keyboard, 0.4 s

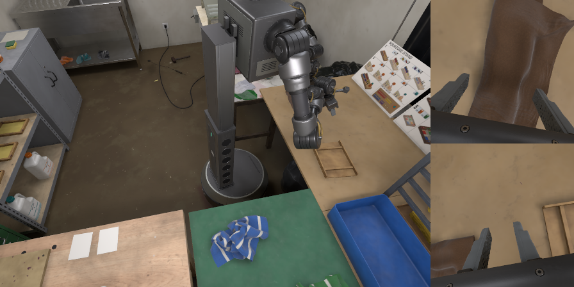R 596 874 924, 48 88 7, 13 0 -99, 34. L 539 983 1170, 2 98 -20, -100 0 -9, 97. Base. Camera 1864, -3 77 63, 100 4 0

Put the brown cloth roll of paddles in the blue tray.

L> f22 w2 x1
